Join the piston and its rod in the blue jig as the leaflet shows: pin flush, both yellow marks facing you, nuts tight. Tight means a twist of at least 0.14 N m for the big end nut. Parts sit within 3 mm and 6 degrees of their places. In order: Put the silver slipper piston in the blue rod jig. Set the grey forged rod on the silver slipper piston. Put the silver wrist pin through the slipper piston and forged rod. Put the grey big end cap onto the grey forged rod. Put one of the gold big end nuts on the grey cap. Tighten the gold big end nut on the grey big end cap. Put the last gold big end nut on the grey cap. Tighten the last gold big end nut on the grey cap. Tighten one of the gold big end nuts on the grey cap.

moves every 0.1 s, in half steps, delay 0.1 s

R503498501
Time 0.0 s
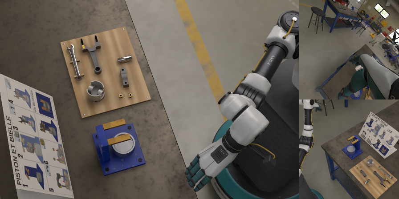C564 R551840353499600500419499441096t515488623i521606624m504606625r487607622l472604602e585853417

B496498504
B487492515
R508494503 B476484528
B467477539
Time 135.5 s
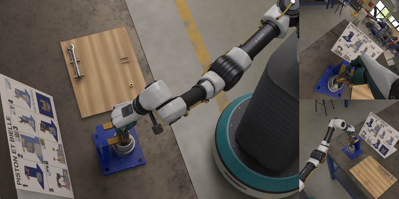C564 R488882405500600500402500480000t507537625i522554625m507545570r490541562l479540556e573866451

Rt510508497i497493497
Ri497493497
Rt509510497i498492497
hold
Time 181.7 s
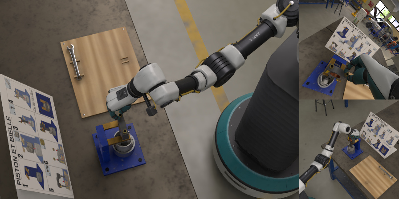C564 R484882419500600500402500480000t506540625i524554625m507545570r490541562l478541556e568874458

Ri497494498
Rt508506498
Rt508506498i496493497
Rt509507498
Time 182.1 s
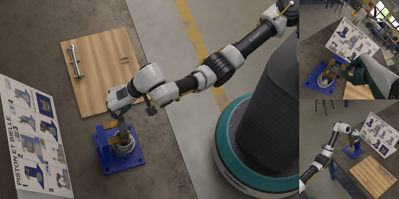C564 R484882419500600500402500480000t509537625i521556626m507545570r490541562l478541556e568874458

Rt509508497i497492496
Ri497491497
Rt507510497
Rt503500500i498501500
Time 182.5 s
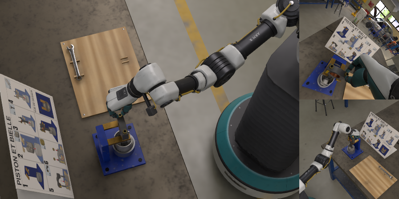C564 R484882419500600500402500480002t514534625i516558626m507545570r490541562l478541556e568874458

Rt502497500i500504500
Rt501496500i499505500
Rt498497500i502503500
Rt493499500i506501500
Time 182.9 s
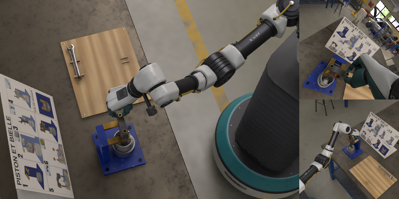C564 R484882419500600500402500480007t515531625i515562626m507545570r490541562l478541556e568874458

Rt489503500i510497500
Rt489506500i510495500
Rt495507499i506493499
Rt502509499i499492498
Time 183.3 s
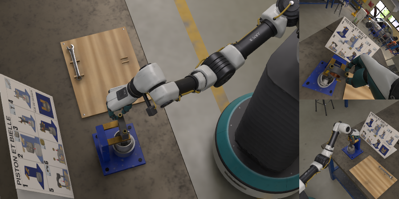C564 R484882419500600500402500480001t503535625i527558626m507545570r490541562l478541556e568874458

Rt507510499i495490497
Rt508509499i495491497
Rt508505499i496494498
hold
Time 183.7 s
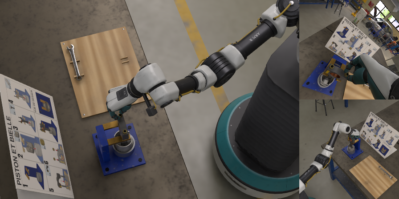C564 R484882419500600500402500480000t506540625i524554625m507545570r490541562l478541556e568874458

Rt509505499i497494498
Rt509506498i497493497
Rt509507498i496493497
Rt509508497
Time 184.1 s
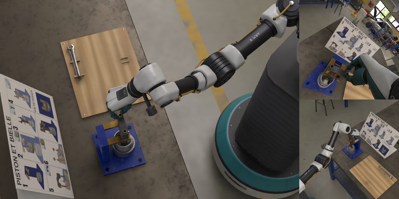C564 R484882419500600500402500480000t509537625i521556626m507545570r490541562l478541556e568874458

Ri497491497
Rt508510497
hold
Rt503498500i499502500
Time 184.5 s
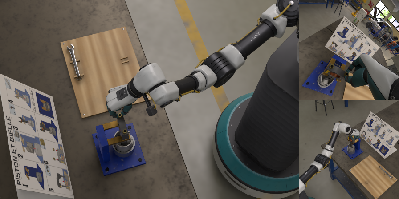C564 R484882419500600500402500480002t514535625i516558626m507545570r490541562l478541556e568874458

Rt502495499i499505499
Rt500496499i500505499
Rt495498500i504503500
Rt490502500i509499500
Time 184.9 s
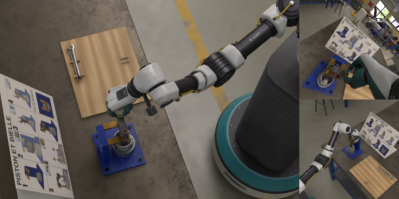C564 R484882419500600500402500480008t515531624i516562625m507545570r490541562l478541556e568874458

Rt488505500i511495500
Rt492507500i508493500
Rt499508500i502493499
Rt505510499i496491498
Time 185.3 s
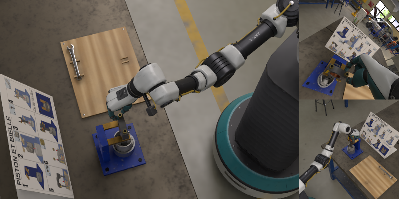C564 R484882419500600500402500480001t503535625i528557625m507545570r490541562l478541556e568874458

Rt508510499i494490497
Rt508505499i495493498
Rt508504499i497494498
Rt509505499i497494498
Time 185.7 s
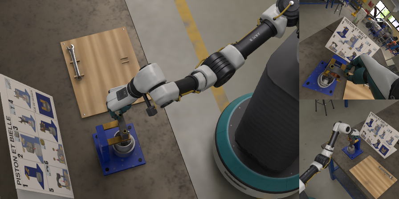C564 R484882419500600500402500479000t506539625i523555625m507545570r490541562l478541556e568874458

Ri497494497
Rt508507498i496493497
Rt509507497
Rt509508497i497492497
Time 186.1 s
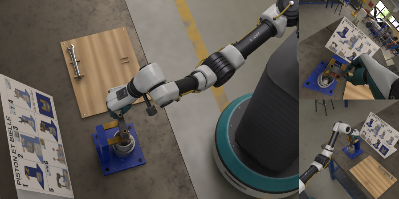C564 R484882419500600500402500480000t510536625i519557626m507545570r490541562l478541556e568874458

hold
Ri499491497
Rt503499500i498502500
Rt502496500i498504500
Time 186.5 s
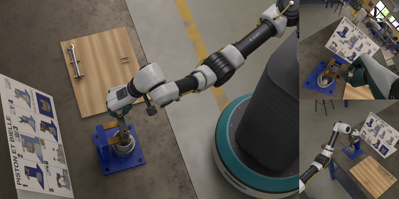C564 R484882419500600500402500480002t514534625i516558626m507545570r490541562l478541556e568874458

Ri499505500
Rt498497500i503503500
Rt492500500i507500500
Rt488504500i510496500
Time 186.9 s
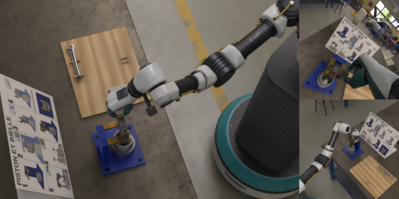C564 R484882419500600500402500480008t513530625i519562626m507545570r490541562l478541556e568874458

Rt489506499i509494499
Rt496508499i504494499
Rt504509499i499492498
Rt508510499i495490498
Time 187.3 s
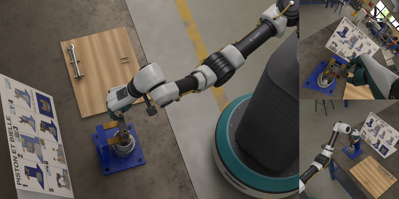C564 R484882419500600500402500480000t504538624i526555625m507545570r490541562l478541556e568874458

Rt509506500i495493499
Ri496494498
Rt508505499
Rt508506498i497493497
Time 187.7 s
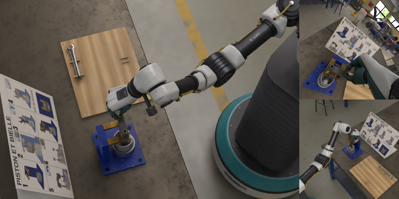C564 R484882419500600500402500480000t507538625i523555626m507545570r490541562l478541556e568874458

Rt509506498i497493497
Rt509507497i496493496
hold
Rt508509497i497491497
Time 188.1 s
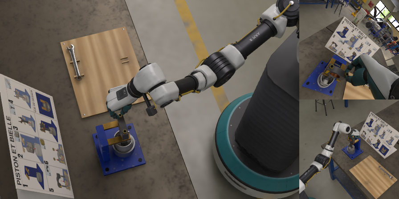C564 R484882419500600500402500480001t511536625i519557625m507545570r490541562l478541556e568874458

Rt507510497
Rt504510497
Rt503505498i500495498
Rt502498499i500502499
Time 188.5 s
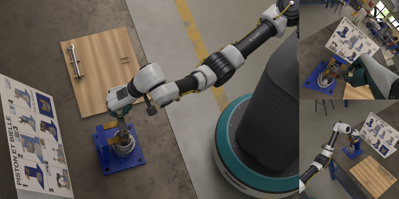C564 R484882419500600500402500480002t514535625i516558626m507545570r490541562l478541556e568874458

Rt502496500i499505500
hold
Ri500503500
Rt499499500
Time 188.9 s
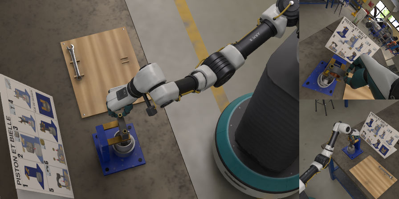C564 R484882419500600500402500480008t515531625i515562625m507545570r490541562l478541556e568874458

hold
Rt500500499
Rm499499503r500500502l500499501
Rm499499504l500500502
Rt500501500i500499500m499499504r500499504l501499503
Rt500503500i500496500
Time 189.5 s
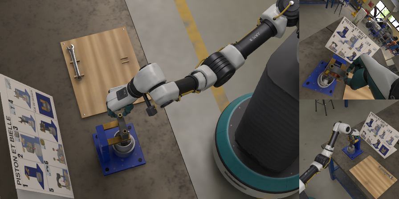C564 R484882419500600500402500480007t515531624i516562625m506544574r490540565l479540559e568874458

hold
Rt500503500i500496500
Rt500503500i500496500
Rt500499500i500499500
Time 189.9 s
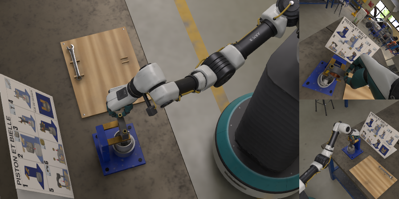C564 R484882419500600500402500480003t515533624i516559626m506544574r490540566l479539559e568874458

Rt500504499i501495498m500500499r500500499l500500499
Rt500507498i501492497m500500497r500500497l500500497
hold
Rt501508498m500500497r500500497
Rm500500497r500500497l501501498
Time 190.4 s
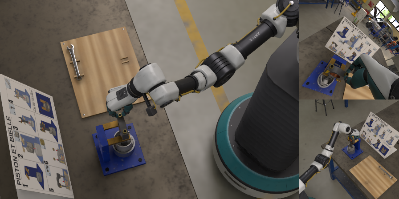C564 R484882419500600500402500480002t515534624i516558625m506544570r490540562l479540556e568874458

Rm500500497l501501498
Rm500500497r500500497l501501498
Rm500500497r500500497l500500498
hold
Rm500500497r500501497l500500498
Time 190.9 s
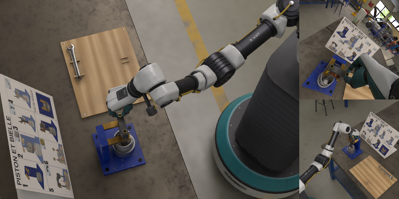C564 R484882419500600500402500480002t515534624i516558625m506544566r490540559l479540553e568874458

hold
Rm500500497l500501498
hold
Rm500501498r500501499
hold
hold
Rr499502499l500501500
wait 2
Rt501507498m500500501r500499501l500499501
Rt500497500i500503500m500500502r500499502
Rt499495500i500505500m500500503r500499503l501499502
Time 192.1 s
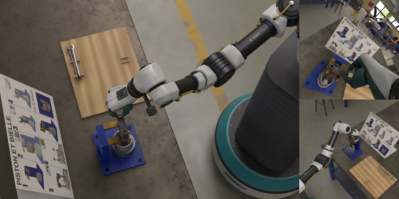C564 R484882419500600500402500480004t515533624i516559625m506545564r490542557l478541552e568874458

Rt496496500i504504500
Rt492500500i508500500m500500502r500499502l501500502
Rt489504500i510496500m500500502
Rt491506500i509495500r500500502l500500502
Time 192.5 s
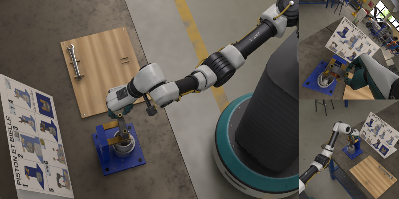C564 R484882419500600500402500480007t508531624i523560625m506545567r490541560l479541554e568874458

Rt497507500i503494500m500500502
Rt504509499i498492498
Rt508510499i494489497
Rt509506500i495493498
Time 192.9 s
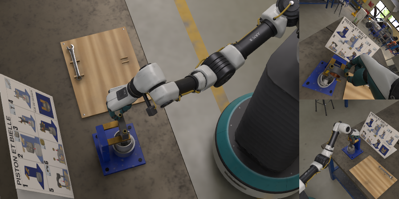C564 R484882419500600500402500480000t506539624i525554625m506545569r490542561l478541555e568874458

Rr500499501
Rt508505499m500500501
Rt508506498i497493497l501500501
Rt508506497i496493496
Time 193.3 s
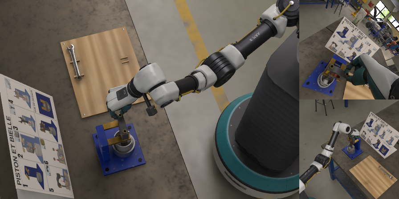C564 R484882419500600500402500480000t508537625i523556626m506545569r490541562l478541556e568874458

Rt509507497
Ri496492497
Rt508509497
hold
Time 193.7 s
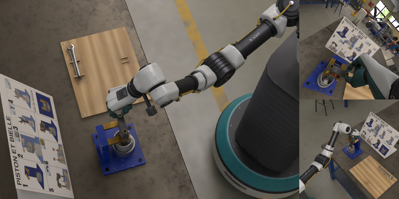C564 R484882419500600500402500480002t513535624i517558626m506545570r490541562l479541556e568874458

Rt503499500i498500500
Rt502497500i499503500
Rt502495500i499505500
Rt499496499i502504499
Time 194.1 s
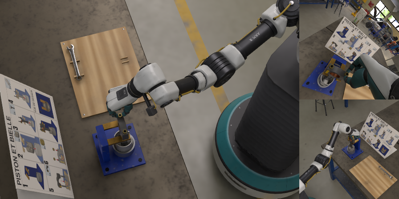C564 R484882419500600500402500480006t516532625i516560626m506546570r490541562l479541556e568874458

Rt493499500i506501500
Rt489503500i510497500
Rt488506500i510495500
Rt494507499i506494499
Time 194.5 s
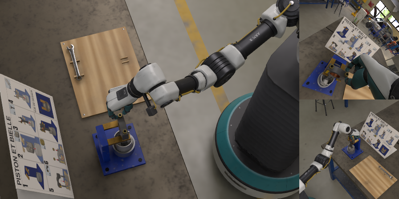C564 R484882419500600500402500480005t506532624i525559625m506546570r490541562l479541556e568874458

Rt501508499i500493498
Rt507510499i496490498
Rt508509499i495490498
Rt508505500i496493499
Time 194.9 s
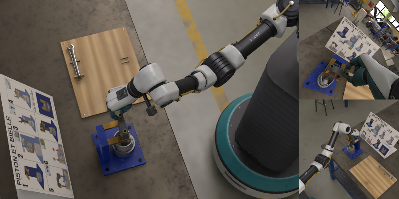C564 R484882419500600500402500480000t507539624i525554625m506546570r490541562l479541556e568874458

Rt508504499i496494497
Ri496494497
Rt508506498i496494496
Rt509507498i496493497
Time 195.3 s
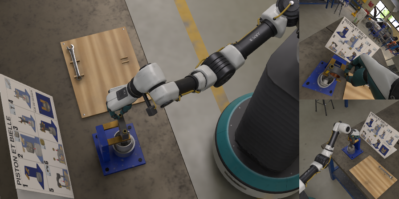C564 R484882419500600500402500480000t509536624i521556625m506546570r490541562l479541556e568874458

Rt509507497i496492497
Rt509508497
Ri498491497
Rt506510497
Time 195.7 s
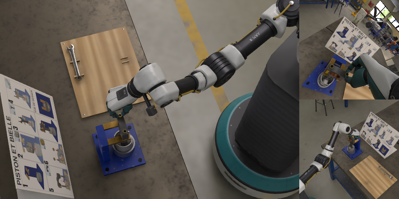C564 R484882419500600500402500480002t514534624i517558626m506546570r490541562l479541556e568874458

Rt502498500i499502500
Rt501495500i499505500
hold
Rt496498500i504503500
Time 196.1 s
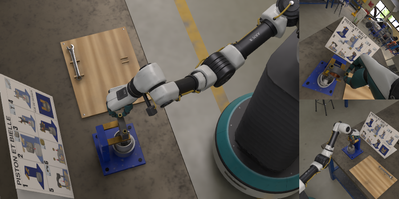C564 R484882419500600500402500480008t516531624i516561625m506546570r490541562l479541556e568874458

Rt491501500i509499500
Rt488505500i511496500
Rt491506499i508494499
Rt497508499i502493499
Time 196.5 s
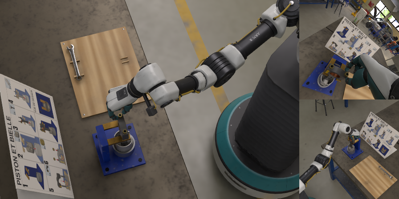C564 R484882419500600500402500480002t504535624i527557625m506546570r490541562l479541556e568874458

Rt504509499i497491498
Rt508510499i495490497
Rt509505500i496493498
hold
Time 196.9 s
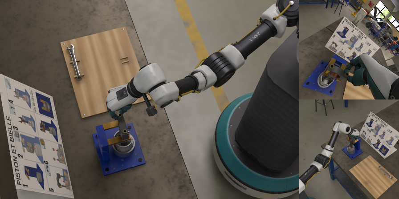C564 R484882419500600500402500480000t507539624i525554625m506546570r490541562l479541556e568874458

Rt508504499i496494498
Rt508505498i496493497
Rt509506498i496493497
Ri496492496
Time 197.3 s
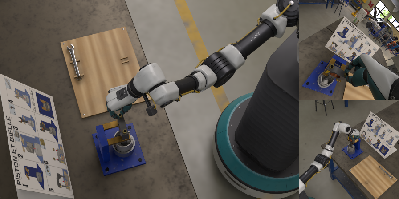C564 R484882419500600500402500480000t510536624i521556626m506546570r490541562l479541556e568874458

Rt509508497
Ri497491497
hold
Rt503499500i498501500
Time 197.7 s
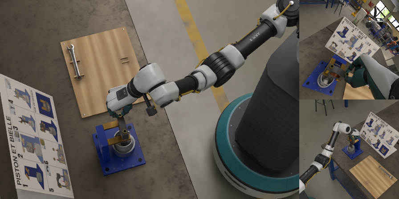C564 R484882419500600500402500480002t514534624i516558626m506546570r490541562l479541556e568874458

Rt502496500i499504500
Rt501495499i499505499
Rt498497499i502503499
Rt492500500i507501500
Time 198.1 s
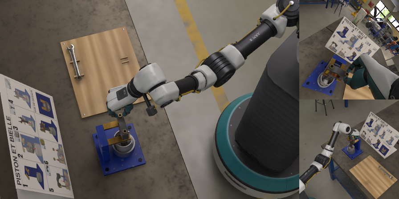C564 R484882419500600500402500480009t516530624i516561625m506546570r490541562l479541556e568874458

Rt489504500i511497500
Rt489506500i510495500
Rt495507500i505493500
Rt502508500i499492499
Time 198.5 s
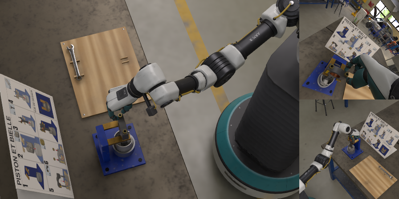C564 R484882419500600500402500480002t504535624i527557625m506546570r490541562l479541556e568874458

Rt507510499i495490497
Rt509507499
Ri496494498
Rt508504499
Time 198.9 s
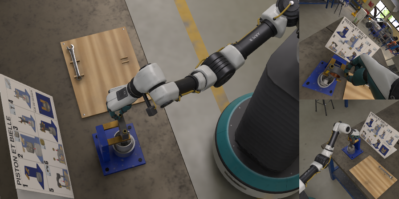C564 R484882419500600500402500480000t507539624i524554625m506546570r490541562l479541556e568874458

Rt508505499i496494498
Rt509506498i496493497
Ri496493496
Rt509508497i496492496
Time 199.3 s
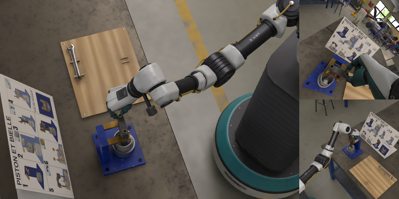C564 R484882419500600500402500480001t511536624i520557625m506546570r490541562l479541556e568874458

hold
Rt508509497
Rt504500499i499500500
Rt503497499i499503500
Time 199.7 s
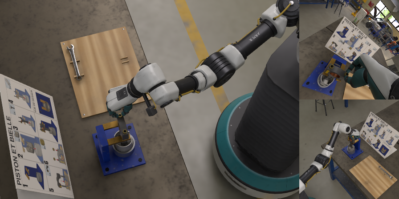C564 R484882419500600500402500480003t515534624i517558625m506546570r490541562l479541556e568874458

Rt502495500i499505500
Rt499496500i500504500
Rt494498500i505502500
Rt489502500i509498500
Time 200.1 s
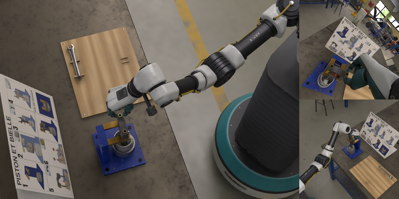C564 R484882419500600500402500480009t515530624i517562625m506546570r490541562l479541556e568874458

Rt488506500i511495500
Rt492507500i507494500
Rt500508500i501493499
Rt506510499i496490498
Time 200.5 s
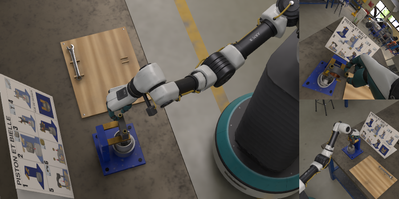C564 R484882419500600500402500480000t505537624i527555625m506546570r490541562l479541556e568874458

Rt508510498i494490497
Rt508505499i496493498
hold
Rt508505499i497494497
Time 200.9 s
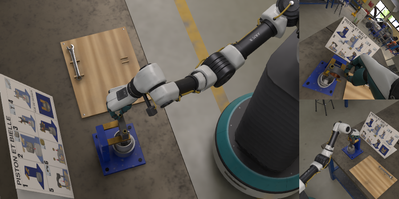C564 R484882419500600500402500480000t507538624i524555626m506546570r490541562l479541556e568874458

Rt508506498i496493497
Rt509506498i496493497
Rt509507497i496492496
Rt509508497i497492496
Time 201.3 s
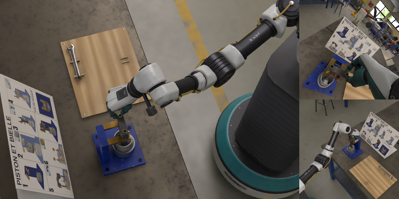C564 R484882419500600500402500480001t512535624i519557625m506546570r490541562l479541556e568874458

hold
Ri499491497
Rt503499500i499501500
Rt502496500i498504500
